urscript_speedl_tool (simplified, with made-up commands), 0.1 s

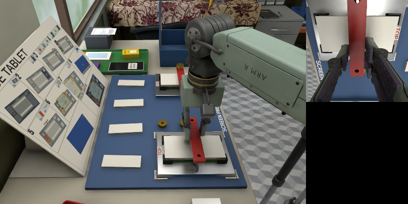R 101 417 392, 0 100 0, -100 0 -1, 25. Camera 1333, -1 64 77, 100 1 0

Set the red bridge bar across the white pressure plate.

speedl(in_tool([0.002, 0.005, 0.006, 0.02, -0.03, -0.06]), a=5)
rq_move(213)
